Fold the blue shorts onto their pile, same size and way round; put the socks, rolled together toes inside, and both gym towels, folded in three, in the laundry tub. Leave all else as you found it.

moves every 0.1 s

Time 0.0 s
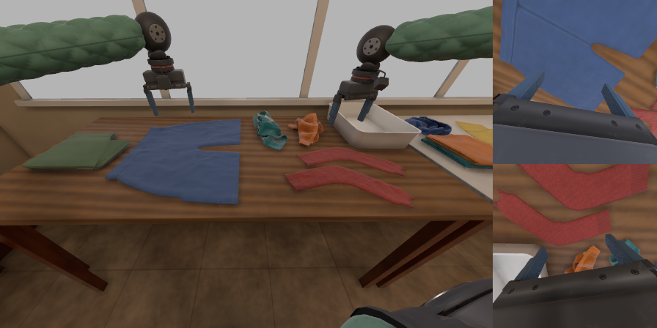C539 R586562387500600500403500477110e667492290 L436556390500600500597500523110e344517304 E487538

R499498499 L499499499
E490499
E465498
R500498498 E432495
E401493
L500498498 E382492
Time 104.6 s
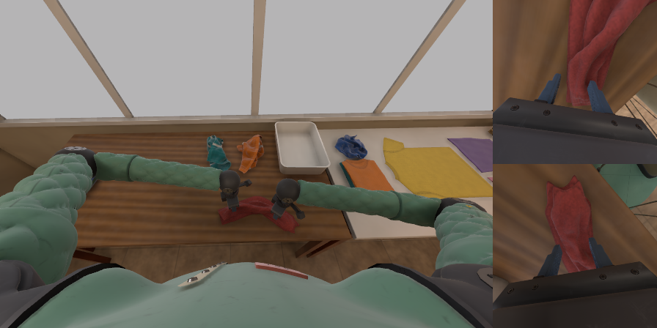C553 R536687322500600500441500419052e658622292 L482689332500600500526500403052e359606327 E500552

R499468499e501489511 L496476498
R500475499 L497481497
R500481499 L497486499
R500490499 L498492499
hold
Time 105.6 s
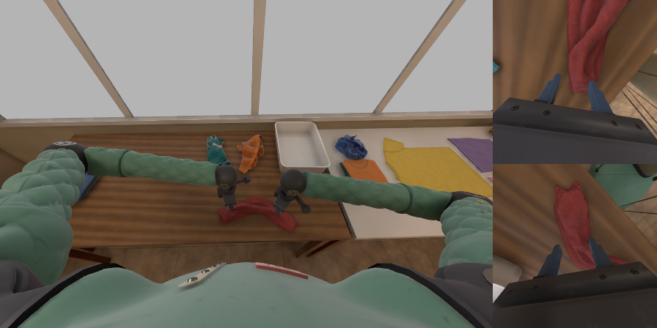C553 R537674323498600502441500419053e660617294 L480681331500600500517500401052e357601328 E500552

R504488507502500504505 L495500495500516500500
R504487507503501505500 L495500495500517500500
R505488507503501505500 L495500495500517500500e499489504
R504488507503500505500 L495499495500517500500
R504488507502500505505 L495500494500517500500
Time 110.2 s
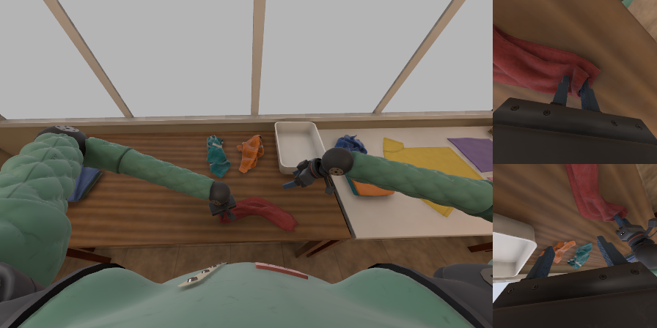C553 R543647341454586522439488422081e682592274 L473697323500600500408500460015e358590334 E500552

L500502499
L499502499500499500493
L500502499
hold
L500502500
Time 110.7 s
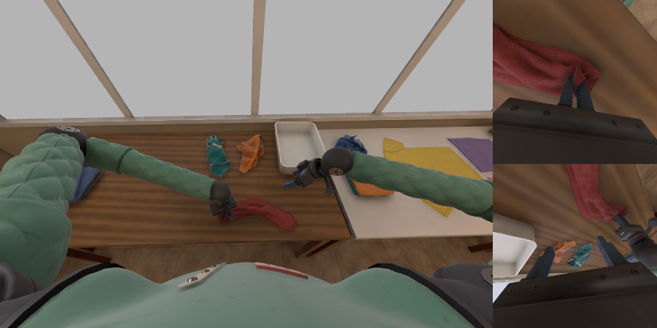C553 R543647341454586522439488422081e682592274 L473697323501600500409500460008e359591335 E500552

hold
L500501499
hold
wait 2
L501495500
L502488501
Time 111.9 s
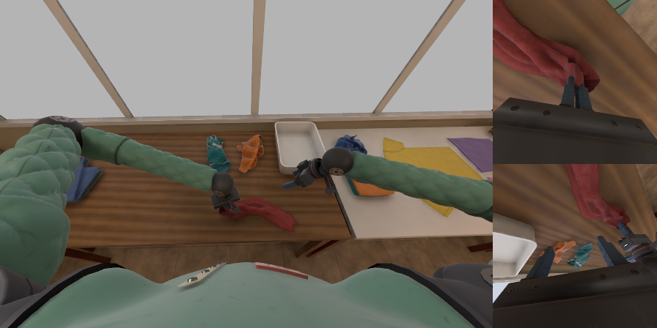C553 R543647341454586522439488422081e682592274 L477683326500600500409500459004e360584337 E500552

L506472505500498500500
L506473506500497500500
L506473506500497500500
L506473506500497500500e505484507
L506472506500496500500e504483507
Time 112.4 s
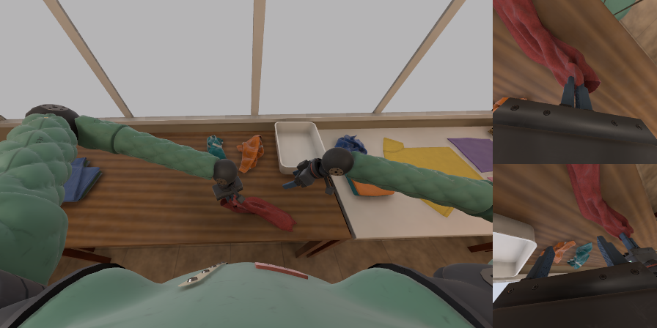C553 R543648341454586522439488422081e682592274 L480669329500600500411500455004e361577340 E500552

R499499499 L506474506500496500500
L506475507500497500500
L505479506500498500500
L503485503500498500500
L501492501
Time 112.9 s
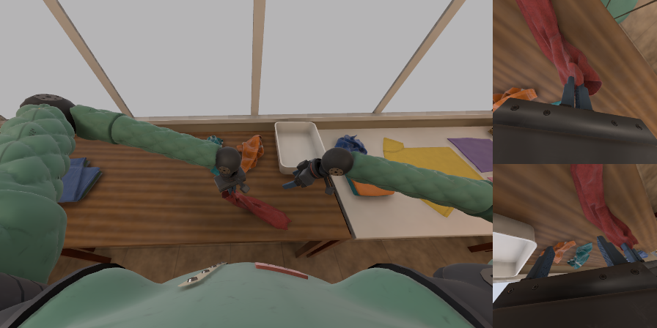C553 R543648341454586522439488422081e681592274 L483659332500600500413500451004e362571343 E500552

hold
L499499499
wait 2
L501492500500499500500
L503484502500497500500
L506477504501496500500
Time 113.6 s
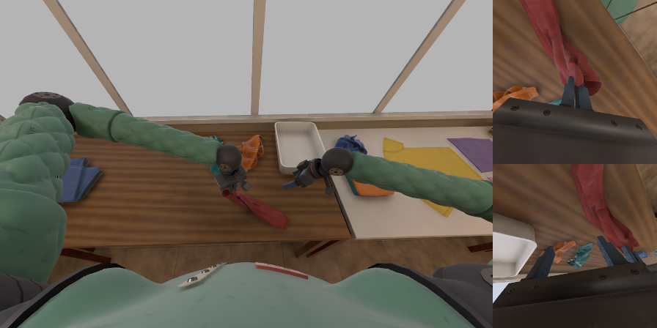C553 R543648341454586522439488422081e682592274 L484656333500600500414500449004e363569343 E500552

L507472505501496500500
L508468506500495500500
L507469506500495500500e506482506
L507469506500495500500e505481506
L506468506500495500500e505482505
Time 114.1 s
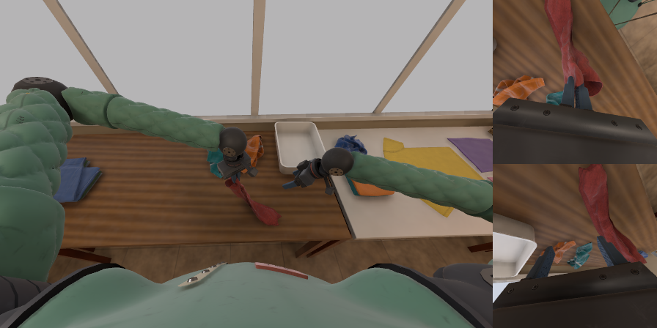C553 R543648341454586522439488422081e681592274 L488640337500600500419500442004e366560346 E500552

Re499501503 L506468506500495500500
L505468506500495500500
L505468507500495499500
L503470507500494499500
L502467507500494500500
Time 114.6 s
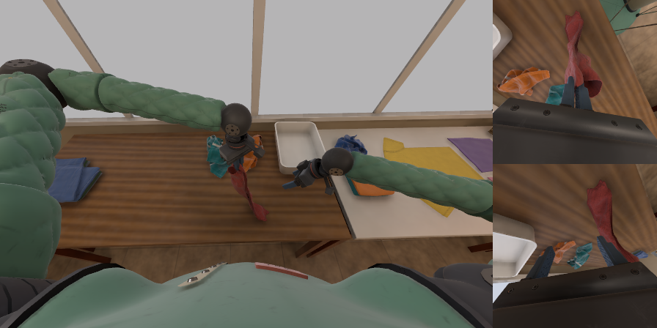C553 R543647341454586522439488422081e681592274 L491624341500600500424500434004e367551347 E500552

L502468507500493500500
L502469508500493500500
L502468508500492500500
L502469508500492500500e504483501
L502468508500493500500e502481500
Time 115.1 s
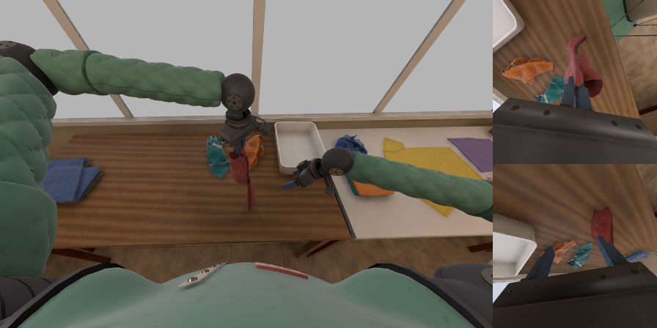C553 R543648341454586522439488422081e681592274 L493608345500600500434500425004e368542347 E500552

L501468508500493500500
L501468508500492500500
L501467509500492500500
L500469507500491500500
L499467506500491500500
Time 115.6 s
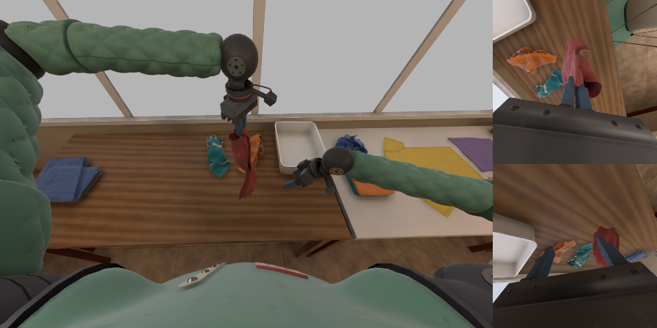C553 R543647341454586522439488422081e681592274 L494590350500600500445500416004e368531346 E500552

L499467505500492500500e502484499
L499466504500494500500e501481498
L499467503500495500500
L499468503500494500500
L499469503500494500500
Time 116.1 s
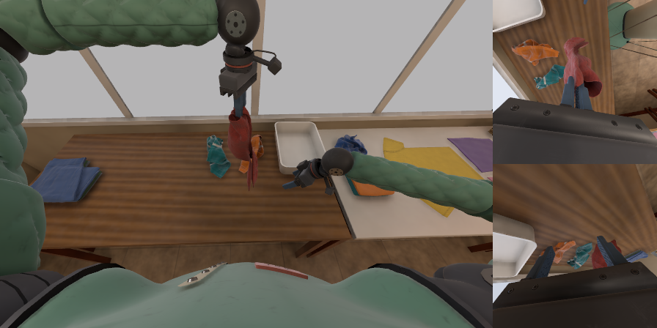C553 R543647341454586522439488422081e681592274 L494574353500600500455500410004e368522345 E500552

L498475501500495500500
L499482500501496500500
L499490499
hold
hold
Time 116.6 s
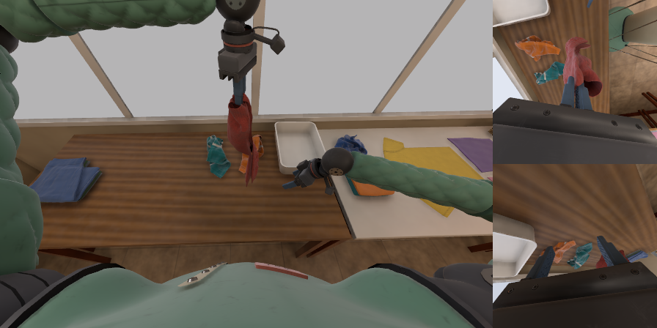C553 R543647341454586522439488422081e681592274 L494566354500600500460500408004e369518344 E500552

hold
hold
hold
L498499498
hold
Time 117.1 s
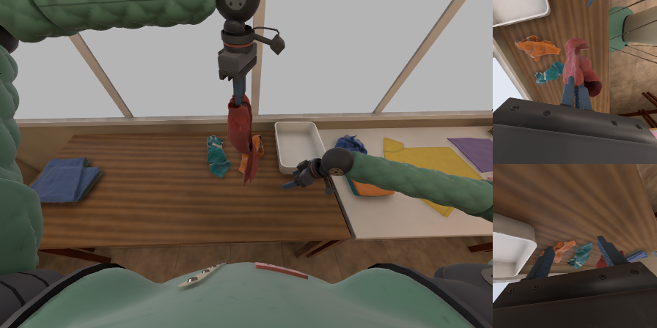C553 R543647341454586522439488422081e681592274 L494566354499600500460500408004e369518344 E500552

hold
hold
hold
hold
hold
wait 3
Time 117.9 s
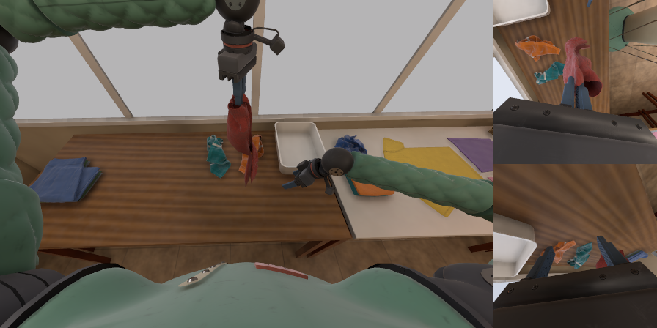C553 R543647341454586522439488422081e681592274 L494566354499600500460500408004e369518344 E500552

hold
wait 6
L497499498500497499500
L496499499500493499500
L494500500500489500500e497498498
L493501500500487500500
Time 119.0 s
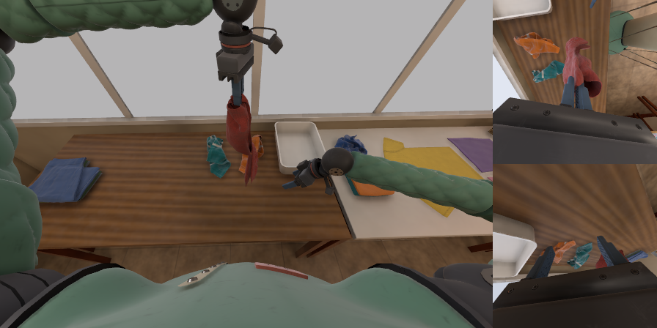C553 R543647341454586522439488422081e681592274 L492567354500600500469500405004e367518343 E500552

L493501500500487500500
L493501500500487500500
L493500500500486500500
L493501500500486500500
L493501500500487500500
